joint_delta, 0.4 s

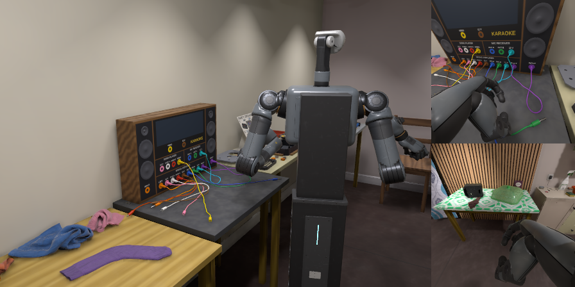R joints -26 14 9 137 -23 -104 125, 309 -497 206, 48 -24 -84, -61 -78 -13, 10, tips 17 28 107, 26 65 109, 6 44 75, -13 40 67. L joints -25 19 -20 128 -32 -95 130, 383 346 126, 49 4 -87, 23 -97 8, 10, tips 18 -28 107, 26 -65 109, 6 -44 75, -13 -40 67. Torso joints 772. Base. Camera -1494 158 702, 95 19 -25, 19 -98 -1

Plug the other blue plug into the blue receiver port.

R498500500501500501500499t501500500i500500500m500501500r500500501 L475557413493452584480501t500500500i500500500m500500500r500500500
